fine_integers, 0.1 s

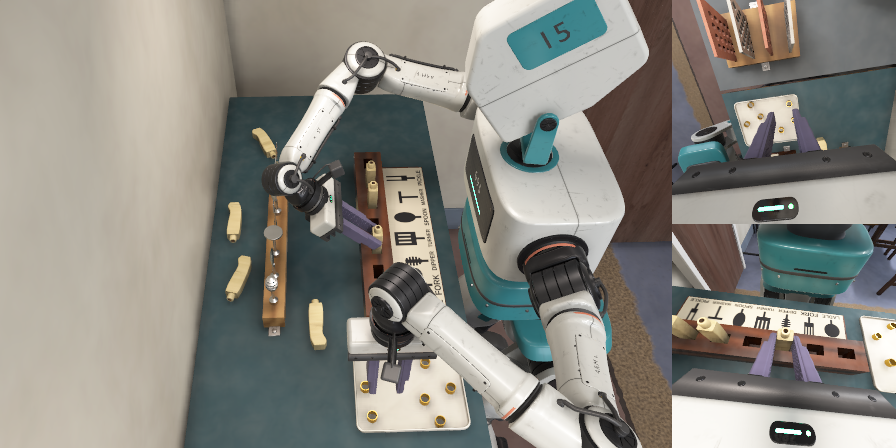R 330 -44 95, -71 -3 -71, 0 100 -4, 30. L 341 340 179, 0 0 -100, 100 0 0, 32. Base. Camera 438 804 1106, -2 -66 -75, -100 3 0
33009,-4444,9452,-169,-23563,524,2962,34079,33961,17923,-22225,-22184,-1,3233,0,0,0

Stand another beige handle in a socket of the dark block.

33024,-4435,9457,-168,-23564,522,4385,34076,33958,17919,-22225,-22183,3,3233,0,-1,-1
